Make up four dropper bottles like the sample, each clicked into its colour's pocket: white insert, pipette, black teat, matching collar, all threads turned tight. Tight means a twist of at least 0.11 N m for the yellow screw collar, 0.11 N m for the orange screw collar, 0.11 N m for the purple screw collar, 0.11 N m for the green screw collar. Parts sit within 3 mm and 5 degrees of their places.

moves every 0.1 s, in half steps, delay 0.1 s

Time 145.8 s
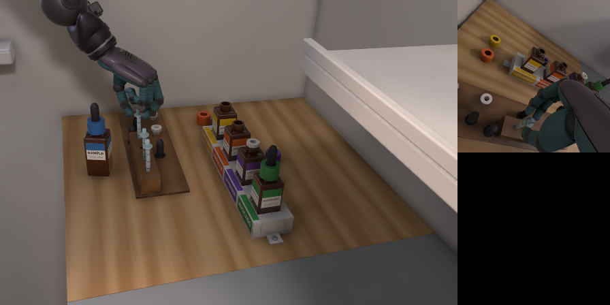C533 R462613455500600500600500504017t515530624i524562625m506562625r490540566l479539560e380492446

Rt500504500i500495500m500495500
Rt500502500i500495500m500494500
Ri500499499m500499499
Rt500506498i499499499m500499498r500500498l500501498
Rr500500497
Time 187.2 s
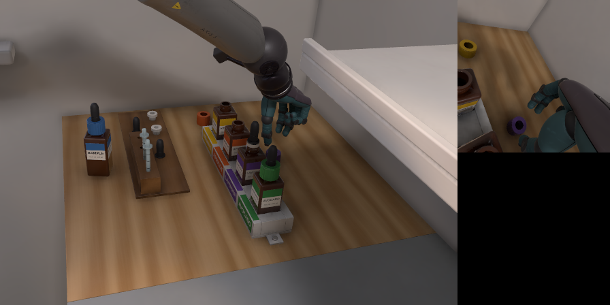C533 R531623454499600500558500581042t515518624i524575626m507575625r490540566l479539560e457521388

hold
hold
hold
hold
R498504500
R498510498
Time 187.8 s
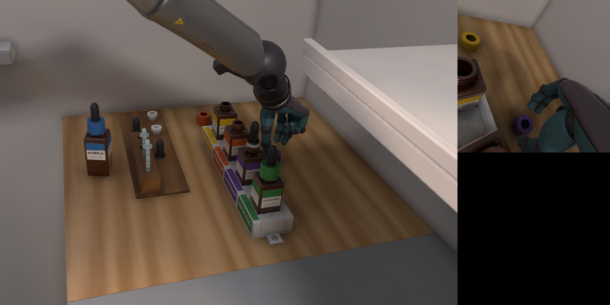C533 R531627454500600500558500582042t515518624i524575626m507575625r490540566l479539560e458525388

R498522498
R496530497t500505500i500495500m499495500
R496530499
R496524499i500494500m500495500
R498514500t500504500i500494500m500495500
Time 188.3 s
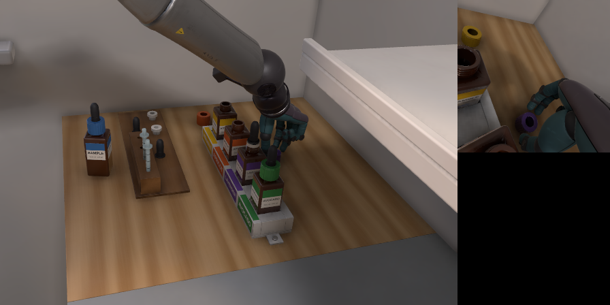C533 R531631454499600500558501582035t515521624i524572626m506571625r490540566l479539560e459528388

Rt500504500i500494500m500495500
Ri500494500m500495500
Rt500499500i500497500m500495500
Rt500504499i500498499m500499499r500500499
Rt501509498i499497499m500498499r500500497l500500498
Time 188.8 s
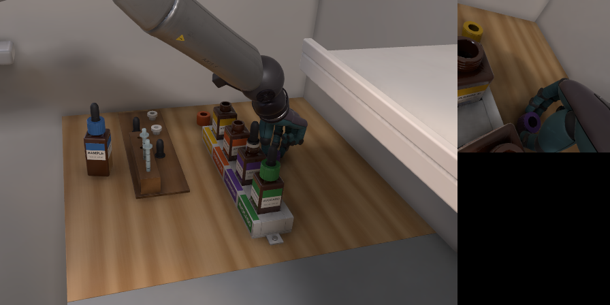C533 R531633454500600500558500582027t515523625i524565626m506566626r490540566l479539560e460529388

Ri500498499m500499499l501500497
Ri499497499m500497499r500500497
Ri500496499r500500497l501501497
Rt500507499
Rr500500497l500500498
Ri499496499r500500497l500500498
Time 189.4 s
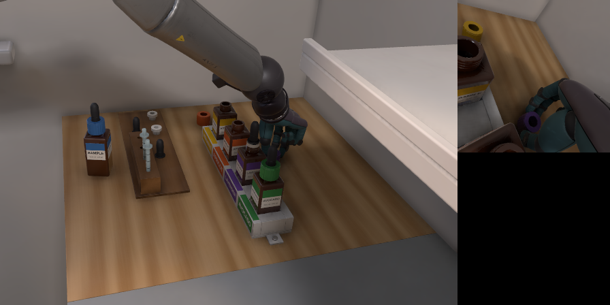C533 R531633454500600500558500582025t515525624i524565625m506566625r491540562l479540555e460529388

R498490500
R498478500
R496452497t501508499r499501499l500501499
R495420493500498498500
R491390482500496498500
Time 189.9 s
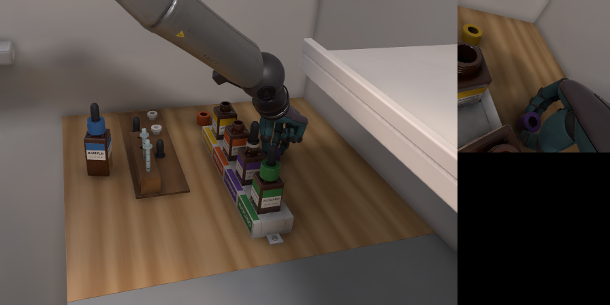C533 R531631454500600500558500582025t515525624i524565625m506566625r490540559l479540553e459527388

R484372471500492500500r500501499l500501499
R476366458500488502500
R469366442500484502500
R462370431500480502500
R460376423500478500500
